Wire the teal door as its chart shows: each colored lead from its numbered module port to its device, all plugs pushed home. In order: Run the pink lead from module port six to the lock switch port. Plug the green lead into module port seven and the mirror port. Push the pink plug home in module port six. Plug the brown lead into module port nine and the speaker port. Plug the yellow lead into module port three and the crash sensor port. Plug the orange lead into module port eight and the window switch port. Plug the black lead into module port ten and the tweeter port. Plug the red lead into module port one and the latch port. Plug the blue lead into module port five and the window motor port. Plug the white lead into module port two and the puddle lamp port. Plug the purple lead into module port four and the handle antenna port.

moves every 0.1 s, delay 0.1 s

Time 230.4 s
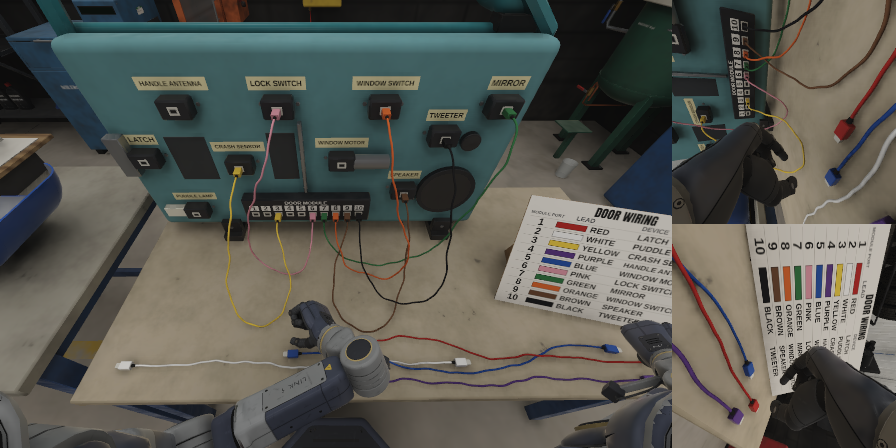C549 R670656293571571501498500600014t515526624i515567626m506543574r490540566l479539560e571633237 L478657303429570499501500400014t515474624i515433625m507457574r490460566l478461559e447634247 E500548

B501464501
L495500500 B500477501
hold
hold
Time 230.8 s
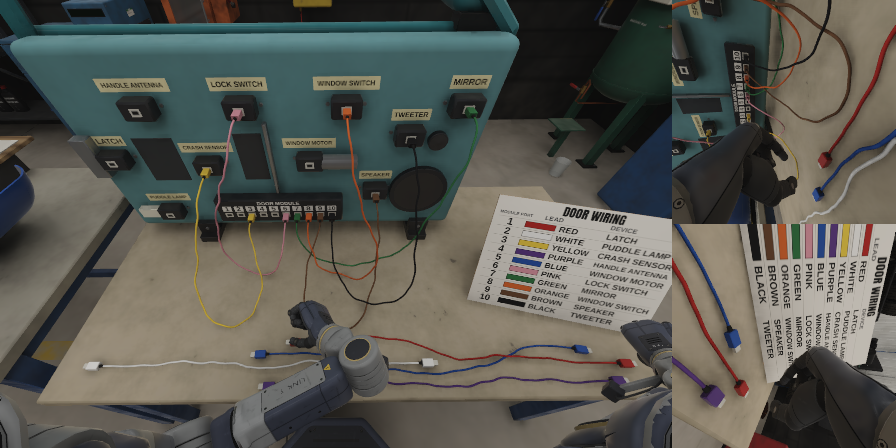C549 R669656293570571501498500600014t515526624i515567626m506543574r490540566l479539560e566634236 L477657303429570498502500400014t515474624i515433625m507457574r490460566l478461559e443634246 E500548

hold
hold
hold
hold
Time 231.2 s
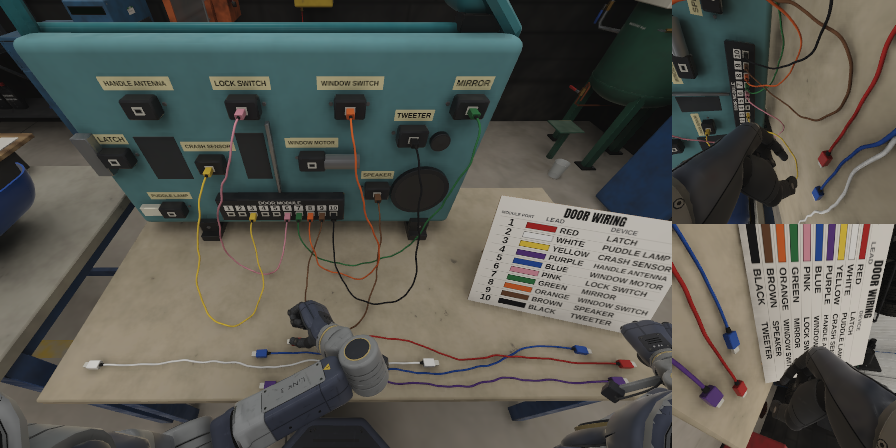C549 R670656293571571501498500600014t515526624i515567626m506543574r490540566l479539560e569633237 L478657303429570499502500400014t515474624i515433625m507457574r490460566l478461559e445634247 E500548

hold
hold
hold
hold
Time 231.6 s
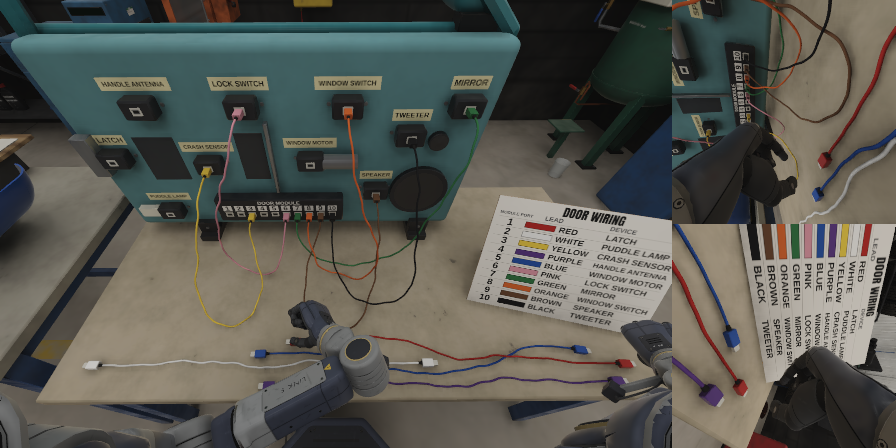C549 R670656293571571501498500600014t515526624i515567626m506543574r490540566l479539560e569633237 L478657303429570499502500400014t515474624i515433625m507457574r490460566l478461559e445634247 E500548

hold
R500498500
R500496502501499498500
R500494505503497497500
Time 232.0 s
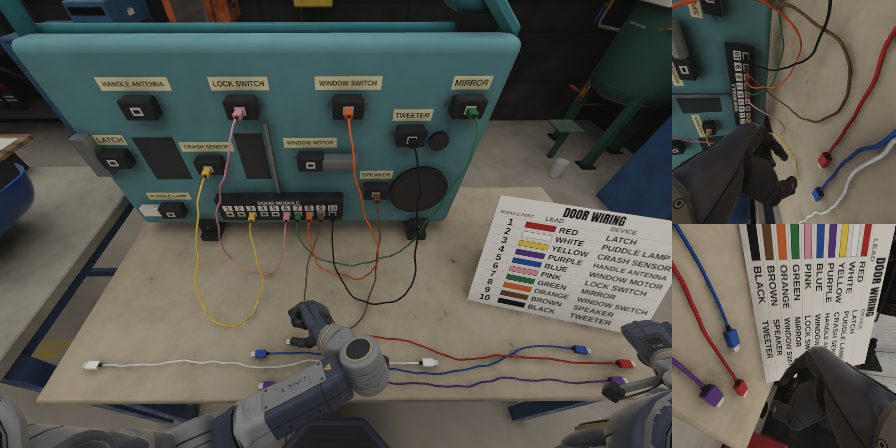C549 R670656294571571502498500600014t515526624i515567626m506543574r490540566l479539560e569633237 L478657303429570499502500400014t515474624i515433625m507457574r490460566l478461559e445634247 E500548

R500491507504496496500
R501488508505496494500
R501485510506496492500
R502483511507496491500
